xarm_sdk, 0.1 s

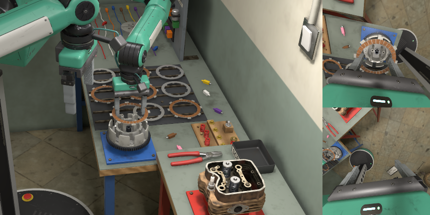R 394 -424 502, 0 0 -100, 0 -100 0, 110. L 396 39 146, 0 -1 -100, -91 -41 0, 73. Base. Camera 728 -1355 1138, -14 82 -56, 98 20 5
right.set_servo_cartesian([394.1, -424.3, 502.1, -179.9, 0.1, 0.0])
right.set_gripper_position(850)
left.set_servo_cartesian([396.3, 38.9, 146.1, 179.9, -0.3, -65.5])
left.set_gripper_position(563)
base.move(0.0, 0.0, 0.0)

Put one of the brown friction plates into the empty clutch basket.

right.set_servo_cartesian([394.0, -423.8, 502.3, -180.0, 0.1, 0.0])
left.set_servo_cartesian([396.5, 39.8, 144.4, 180.0, -0.5, -65.5])
left.set_gripper_position(584)
base.move(0.0, 0.2, 0.0)
